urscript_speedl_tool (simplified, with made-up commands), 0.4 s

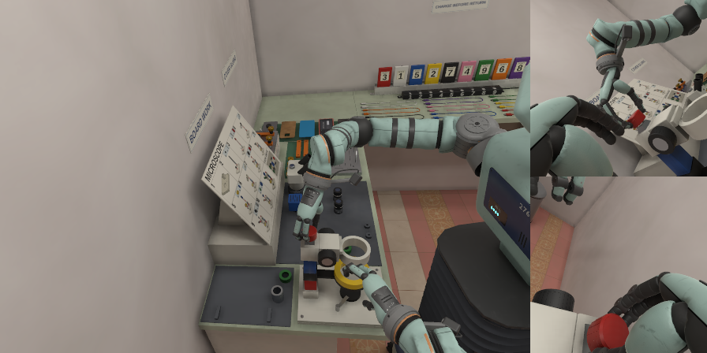R 35 609 544, -2 100 1, -62 0 -79, 29, tips 12 18 104, 18 60 105, 3 60 105. L 116 610 385, -30 77 56, 35 64 -69, 54, tips 12 -6 105, 17 -73 105, 3 -73 105. Base. Camera 1681, -8 62 78, 99 12 0

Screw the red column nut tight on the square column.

right: speedl(in_tool([0.000, 0.003, 0.002, 0.00, 0.01, 1.93]), a=5)
right: rq_move(209)
right: set_thumb([0.000, 0.000, 0.000])
right: set_index([0.000, 0.000, 0.000])
right: set_middle([0.000, 0.000, 0.000])
left: speedl(in_tool([0.000, 0.000, 0.000, 0.00, 0.00, 0.00]), a=5)
left: rq_move(84)
left: set_thumb([0.000, 0.000, 0.000])
left: set_index([0.000, 0.000, 0.000])
left: set_middle([0.000, 0.000, 0.000])
set_base([0.000, 0.000, 0.000])
